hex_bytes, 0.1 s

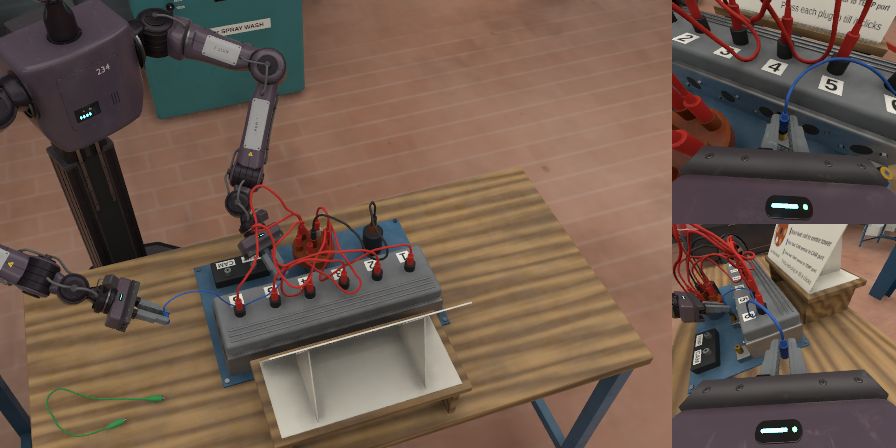R -385 1409 931, 89 46 -3, -3 0 -100, 12. L -131 1502 1127, 53 52 -67, -79 0 -62, 12. Base. Camera 1590, 1 76 65, 100 -1 0

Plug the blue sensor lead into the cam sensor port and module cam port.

800800800800800800FED7D0802818800800800FFF800800800
